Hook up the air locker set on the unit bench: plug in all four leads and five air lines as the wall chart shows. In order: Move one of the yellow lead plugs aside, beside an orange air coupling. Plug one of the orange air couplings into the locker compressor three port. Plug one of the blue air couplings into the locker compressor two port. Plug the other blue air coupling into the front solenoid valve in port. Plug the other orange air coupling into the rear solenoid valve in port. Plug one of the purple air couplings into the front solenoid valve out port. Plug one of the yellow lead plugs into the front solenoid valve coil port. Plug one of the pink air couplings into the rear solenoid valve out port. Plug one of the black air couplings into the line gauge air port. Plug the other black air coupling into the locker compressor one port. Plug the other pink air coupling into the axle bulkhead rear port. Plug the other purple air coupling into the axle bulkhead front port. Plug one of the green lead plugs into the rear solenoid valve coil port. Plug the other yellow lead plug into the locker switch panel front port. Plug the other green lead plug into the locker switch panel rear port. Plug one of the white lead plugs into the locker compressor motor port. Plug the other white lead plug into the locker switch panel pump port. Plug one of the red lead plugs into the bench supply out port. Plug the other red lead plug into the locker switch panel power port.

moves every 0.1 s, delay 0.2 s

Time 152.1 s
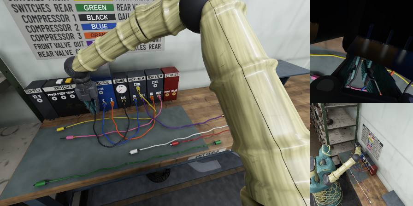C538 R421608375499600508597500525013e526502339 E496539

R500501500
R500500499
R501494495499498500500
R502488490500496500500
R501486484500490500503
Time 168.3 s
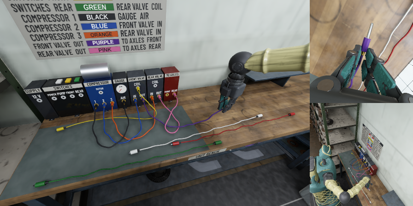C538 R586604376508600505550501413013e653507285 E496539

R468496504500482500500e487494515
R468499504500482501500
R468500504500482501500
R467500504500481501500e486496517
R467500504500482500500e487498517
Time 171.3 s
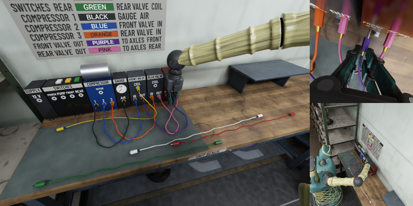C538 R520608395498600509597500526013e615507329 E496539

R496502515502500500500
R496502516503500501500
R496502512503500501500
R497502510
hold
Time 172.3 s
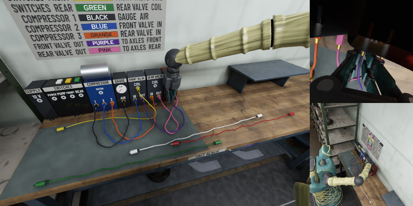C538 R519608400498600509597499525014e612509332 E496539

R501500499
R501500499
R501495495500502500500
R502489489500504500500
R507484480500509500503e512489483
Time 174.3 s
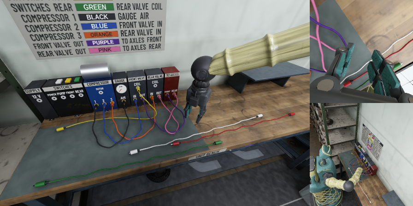C538 R544603357506600507579500438046e632492298 E496539

R516502473499518500500e512496474
R516503473500518500503e513499474
R516503472500518500500e524512477
R516503473499518500500e533527484
R514508478499517500500e531531490
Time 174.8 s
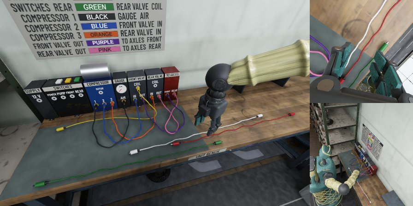C538 R554604342507600505553501415054e639491284 E496539

R511513483499516499500e523526496
R505514489499513499500e511515501
R502512495500508500500
R501508498500504500500
hold
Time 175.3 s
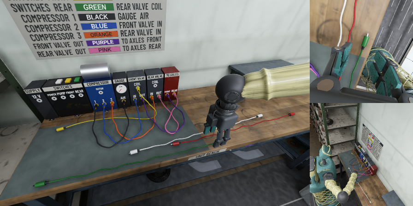C538 R560608333508600503527500404054e653504280 E496539

hold
R499500501
hold
R499501500
R498501500
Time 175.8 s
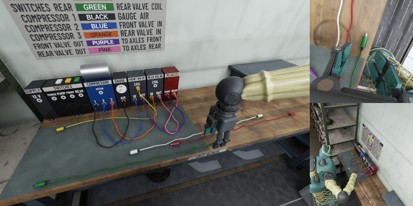C538 R560609333508600502525500403054e653504281 E496539

hold
hold
hold
R505510502498500499468
R509518504496500498500
R507514503
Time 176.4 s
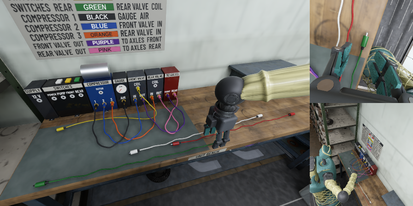C538 R560609333508600502525500403054e652504281 E496539

R502506500
R499508499e502504503
R499514500
R500516501
R500513499
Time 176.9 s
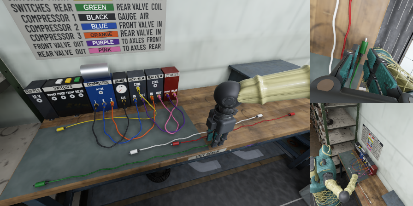C538 R562615334510600499525496403022e652506285 E496539

R499509498
R500509498499500500478
R499509499
hold
hold
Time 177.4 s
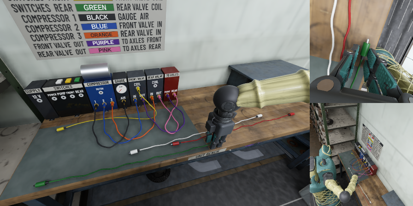C538 R562619334508600500525498403019e653507286 E496539

R499507497
R500501497
R500491498498498499500e500496494
R498473500499496499500e502493485
R495458502500495500500e509501483
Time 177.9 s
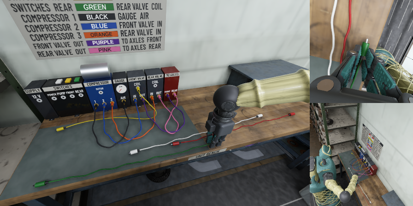C538 R562619334509600500525498403013e652507286 E496539

R490456508500491500500e513515496
R485462516500486500500e505513510
R479473521500483500500e491498517
R475481521500482500500e481487520
R473488522501482500500e479486521
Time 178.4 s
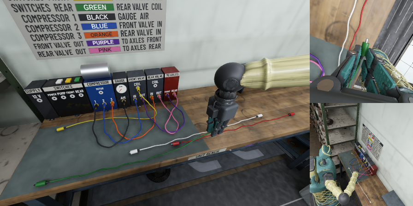C538 R558599337509600500539497408013e655510284 E496539

R474493523501482501500e479489522
R475496523501482501500e480491522
R474495523501482501500e481493521
R474494522501482501500e481494520
R474494522500481501500e481495520
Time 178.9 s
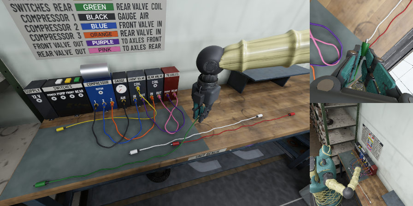C538 R545592349509600504568497427013e644503296 E496539

R474494523500481501500e478492518
R474494523501482501500e477490516
R474494522501482501500e479494516
R475494522501482501500e481499518
R475495523500482501500e482502519
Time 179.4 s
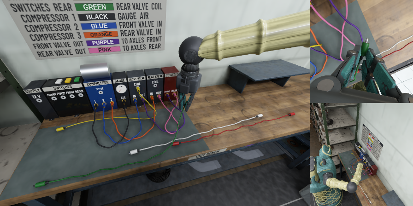C538 R530588362506600506589498455013e631499307 E496539

R475495523500482501500e482502519
R475494522501482501500e482503519
R475494522501482500500e482503519
R475496522501483501500e482505519
R475499523500483501500e482507519
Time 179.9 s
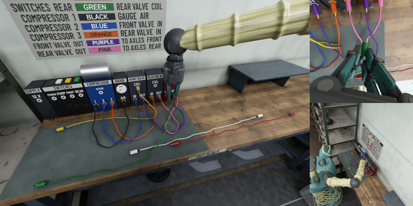C538 R516585374502600508599499488013e621500318 E496539

R479506525500483501500e483510520
R483514526501484501500e485513520
R490517521501489501500e490512516
R495515514501494500500e494509510
R498508506e498504504
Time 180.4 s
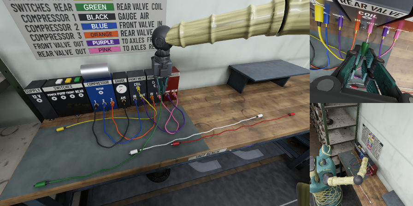C538 R505585386499600508598500517013e611505330 E496539

hold
R500501499500500500500
hold
hold
R498500504499500500500
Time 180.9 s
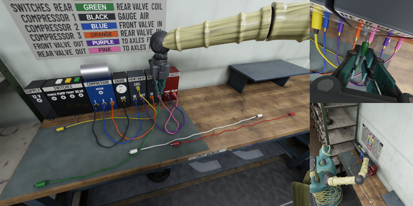C538 R503589391498600509597500525013e609508333 E496539

R497499508498500500500
R497500510
R497501511499500499500
R497501510
R497501510501500500500
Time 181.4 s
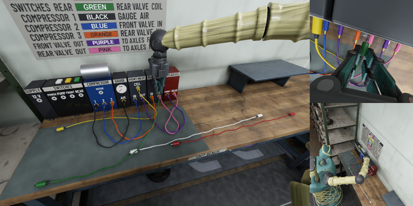C538 R502589394498600506597500526013e607509334 E496539

R498502510
R497502512502501501500
hold
hold
hold
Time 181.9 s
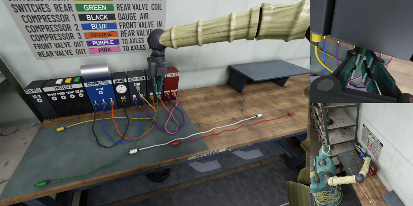C538 R500589398498600505597500526013e604509337 E496539

hold
hold
hold
R499501505501500500500
R499501503500500500512
hold
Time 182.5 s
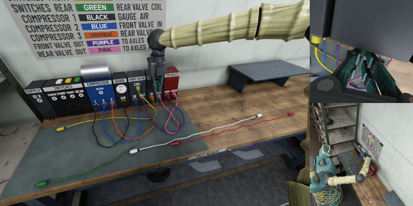C538 R500589398498600505597500525013e604509337 E496539

hold
R501501500
R501499498
R501493496501499500500e504498497
R500484494500497500500e505495494
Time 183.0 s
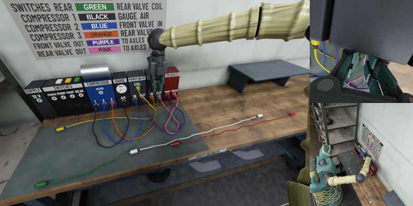C538 R501589398498600505597500525025e604509336 E496539

R496472487500494500500e504490491
R490466482500490500500e500487490
R476479480500486500500e490491498
R463497480500483500500e480496507
R455509482500481500500e473500513
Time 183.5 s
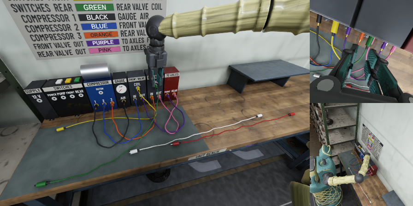C538 R499578393498600506594500534025e605506333 E496539

R453513482500481500500e470503516
R453514481500481500500e469505516
R454514482500481501500e468505515
R454515482500481501500e467506514
R453514482500481501504e465507514
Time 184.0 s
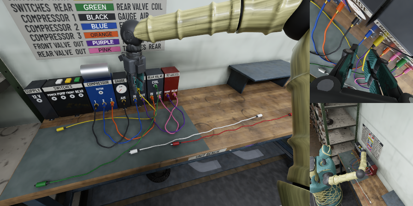C538 R474581381496600505574500567025e591506340 E496539

R453514483500481500500e464508514
R454513485500481501504e463509513
R454514485500481501500e463510512
R454514485501481501504e462511511
R453514485501482501500e460513510
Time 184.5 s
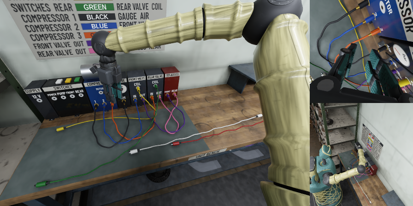C538 R451587373494600503548500588032e570510348 E496539

R453514485500482501505e460513508
R453515487500481501500e458515507
R453514487500481501505e458515506
R453514487500481501500e458516504
R454514487500481501505e457517502
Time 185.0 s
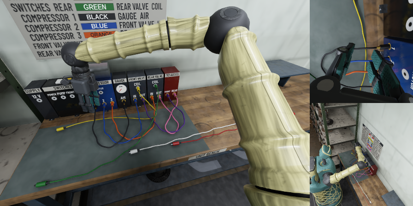C538 R422595364493600501511500599044e547518353 E496539

R454514487500481501500e457517500
R454514488501481501503e457518499
R461517490501482501500e463520499
R471520492500483501500e472520500
R484518495500487501500
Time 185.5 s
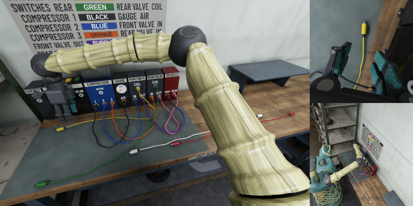C538 R397603357493600498474500597055e523529354 E496539

R494514498500491501500
R499508500
R500503500501499500500
R500501500
R500501500500500500500
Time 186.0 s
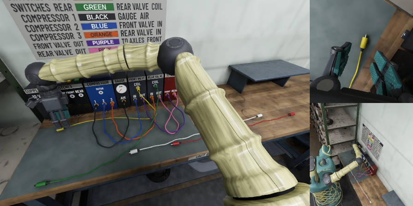C538 R391610355492600496457500591055e514536354 E496539

R500502500500500500467
R500507500500499500500
R498513499499499501500
R498517499e499509503
R500519500500500500500e499509503
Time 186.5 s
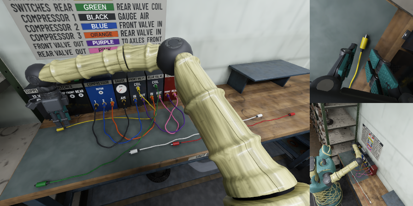C538 R391611355493600496457500590032e514536354 E496539

R500516500e499507502
R500512499
R500508499
hold
hold
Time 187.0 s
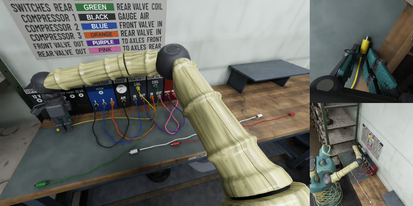C538 R390619355492600496456500590022e514541356 E496539

R500504499500499500490
R500504499500499500490
R500504500500500500490
R499503501500500501486
hold
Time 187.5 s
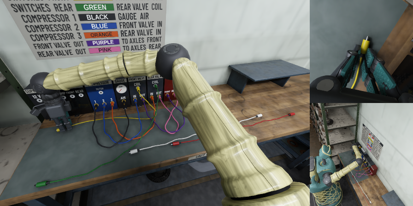C538 R390619354492600496456500590014e513541356 E496539

R499504500500500500500
R500499500
R500492500500501500500
R500478500500503500500
R501463500500506500500e504479494
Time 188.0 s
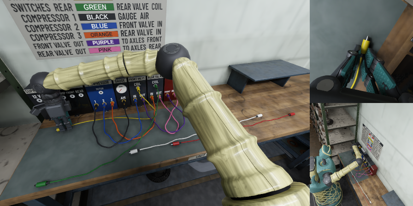C538 R390618354492600496456500590013e513541355 E496539

R502459500500510500500e506476493
R503466501500515500500e506477493
R503475501499517500500
R504481501499518500500
R505486501500518500500
